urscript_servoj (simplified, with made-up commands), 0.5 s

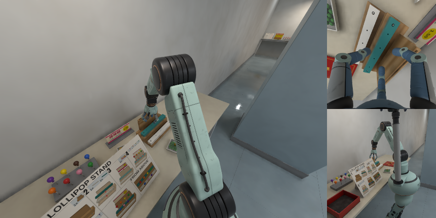R joints 27 30 99 8 41 -34, 489 -229 180, 13 0 -99, 99 4 13, 57, tips 0 -37 147, 31 19 146, -31 19 147. Torso joints 317. Base. Camera 25 146 760, 52 -58 -63, -75 -67 0
servoj([0.4649, 0.5167, 1.7308, 0.1399, 0.7128, -0.5997])
rq_move(153)
set_thumb([0.000, -0.037, 0.147])
set_index([0.031, 0.019, 0.146])
set_middle([-0.031, 0.019, 0.147])
set_torso([0.317])
set_base([0.000, 0.000, 0.0000])

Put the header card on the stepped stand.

servoj([0.2569, 0.5985, 1.4450, 0.0470, 0.9645, -0.2912])
rq_move(152)
set_index([0.032, 0.019, 0.146])
set_middle([-0.031, 0.019, 0.146])
set_base([0.000, 0.000, 0.0001])
